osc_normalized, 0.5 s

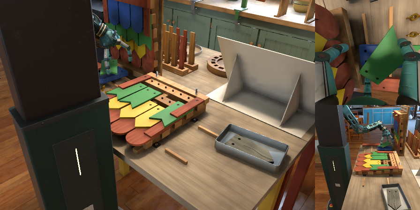R 317 -433 86, -14 -22 -96, 50 83 -26, 137, tips 0 -60 152, 74 43 152, -73 42 152. Base. Camera -787 204 633, 66 -53 -53, -62 -79 1

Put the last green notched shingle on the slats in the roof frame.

[-0.142, 0.015, 0.107, -0.001, 0.000, -0.077, -0.66, 0.000, 0.000, 0.000, 0.000, 0.000, 0.000, 0.000, 0.000, 0.000, 0.000, 0.000, 0.000]
